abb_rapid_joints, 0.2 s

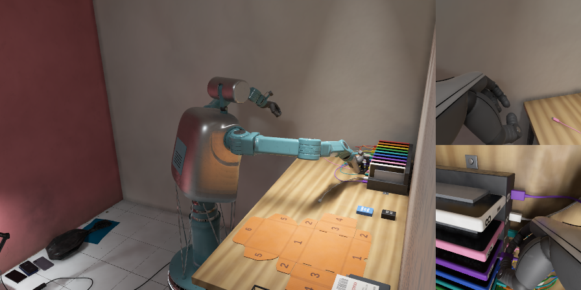R joints 109 50 -109 81 -123 31 53, 770 -341 81, 100 6 -5, -5 4 -100, 2, tips 17 35 107, 18 58 108, 7 46 63. L joints 128 39 -85 130 -116 102 -32, 535 127 249, 47 -40 -79, -64 -76 0, 6, tips 18 -32 107, 18 -62 108, 6 -43 74. Torso joints 155. Base. Camera -481 -1618 804, 32 89 -34, 93 -35 -5
T_ROB_R: MoveAbsJ [108.9,49.6,-109.2,80.8,-123.3,31.5,53.3], vmax, fine, tool0;
T_ROB_R: g_MoveTo 1.8;
T_ROB_R: Set_thumb [16.8,35.0,106.7];
T_ROB_R: Set_index [18.3,57.9,108.2];
T_ROB_R: Set_middle [6.7,45.6,62.5];
T_ROB_L: MoveAbsJ [127.7,39.1,-85.0,130.2,-116.2,102.2,-31.9], vmax, fine, tool0;
T_ROB_L: g_MoveTo 5.8;
T_ROB_L: Set_thumb [18.0,-32.0,106.5];
T_ROB_L: Set_index [18.1,-62.1,108.3];
T_ROB_L: Set_middle [6.3,-43.5,74.0];
Set_torso [154.8];
Set_base [0.0,0.0,0.0];

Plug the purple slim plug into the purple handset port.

T_ROB_R: MoveAbsJ [110.2,48.9,-109.5,76.1,-106.7,31.3,41.8], vmax, fine, tool0;
T_ROB_R: g_MoveTo 0.0;
T_ROB_R: Set_thumb [22.8,62.0,87.7];
T_ROB_R: Set_index [24.4,33.6,88.8];
T_ROB_R: Set_middle [6.7,45.6,62.4];
T_ROB_L: MoveAbsJ [127.6,38.8,-85.1,129.9,-116.3,102.2,-31.9], vmax, fine, tool0;
T_ROB_L: g_MoveTo 5.5;
T_ROB_L: Set_thumb [17.9,-32.3,106.4];
T_ROB_L: Set_index [18.1,-61.8,108.1];
T_ROB_L: Set_middle [6.2,-43.7,74.7];
Set_base [0.1,0.0,0.0];
